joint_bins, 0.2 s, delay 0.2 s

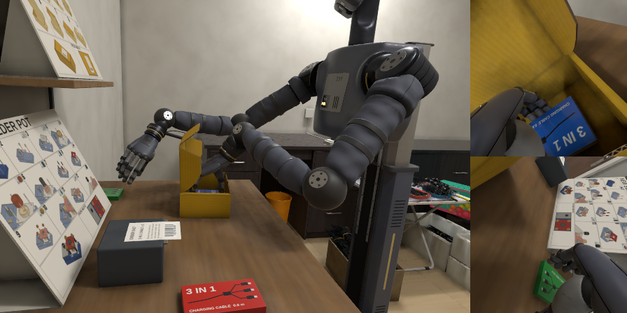R joints 50 19 -35 60 62 -59 -71, 713 -141 837, 42 -6 -91, 25 97 5, 85, tips 15 0 126, 21 99 126, 4 100 126, -13 100 121, -28 99 105. L joints 38 12 -64 103 8 -88 58, 493 -29 806, 0 0 -100, -99 13 0, 71, tips 14 -2 125, 21 -87 126, 4 -88 125, -12 -88 122, -28 -84 109. Torso joints 680. Base. Camera 621 859 1133, -23 -95 -22, -97 22 5

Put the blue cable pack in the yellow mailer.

132 115 128 106 130 153 99 225 128 127 128 128 127 127 128 128 127 128 128 128 128 128 128 128 128 128 128 128 128 128 148 128 128 128 128 128 128 128 128 128 128 128 128 128 128 128 128 128 128 128
